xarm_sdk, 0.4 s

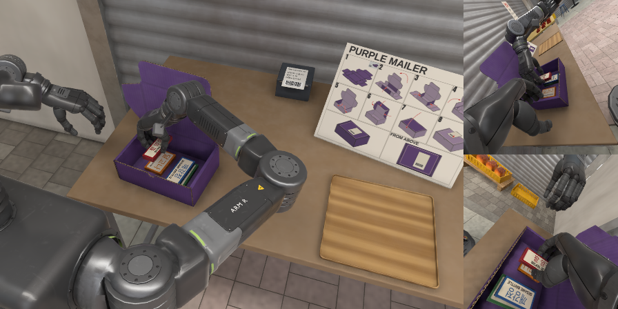R 473 28 892, -1 0 -100, 6 100 0, 28, tips 15 24 124, 22 67 126, 4 67 125, -12 67 122, -28 63 109. L 416 196 949, 6 -17 -98, -34 92 -18, 52, tips 15 -13 124, 21 -80 125, 4 -80 125, -12 -81 121, -28 -83 109. Base. Camera -135 -420 1651, 64 23 -74, 35 -94 1
right.set_servo_cartesian([472.7, 27.8, 892.1, 179.9, -0.6, 176.7])
right.set_gripper_position(246)
right.move_thumb(15.4, 24.5, 124.1)
right.move_index(21.7, 67.1, 125.7)
right.move_middle(4.1, 67.4, 125.3)
right.move_ring(-11.9, 67.4, 121.6)
right.move_little(-27.6, 62.6, 109.3)
left.set_servo_cartesian([415.7, 196.0, 948.7, -169.7, -0.3, -159.9])
left.set_gripper_position(463)
left.move_thumb(15.1, -12.9, 124.3)
left.move_index(21.2, -80.2, 125.3)
left.move_middle(4.1, -80.2, 125.1)
left.move_ring(-12.5, -80.6, 121.4)
left.move_little(-27.6, -83.0, 108.8)
base.move(0.0, 0.0, 0.0)

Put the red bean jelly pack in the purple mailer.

right.set_servo_cartesian([481.1, 44.4, 820.4, 179.7, -0.4, 176.5])
right.set_gripper_position(111)
right.move_thumb(17.2, 59.5, 110.2)
right.move_index(20.5, 45.7, 118.0)
right.move_middle(4.7, 55.6, 121.2)
right.move_ring(-12.2, 62.0, 119.8)
right.move_little(-27.7, 63.4, 109.3)
left.set_servo_cartesian([415.8, 195.5, 948.5, -169.8, -0.2, -159.9])
left.set_gripper_position(462)
left.move_thumb(15.1, -13.0, 124.3)
left.move_index(21.1, -80.4, 125.3)
left.move_middle(4.1, -79.9, 125.3)
left.move_ring(-12.5, -80.8, 121.4)
left.move_little(-27.6, -83.2, 108.8)
base.move(0.0, 0.1, 0.0)
